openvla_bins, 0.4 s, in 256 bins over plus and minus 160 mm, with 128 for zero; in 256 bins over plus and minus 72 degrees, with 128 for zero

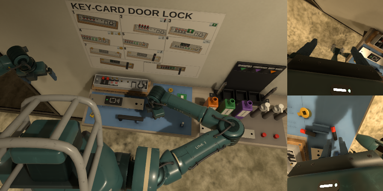R 55 90 1055, 1 44 90, 30 85 -43, 24. L -480 -76 1011, -1 36 93, 99 -13 6, 110. Base. Camera 1034, 0 -44 -90

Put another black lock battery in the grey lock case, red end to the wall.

128 133 139 128 128 129 55 128 128 128 128 128 128 255 128 128 128
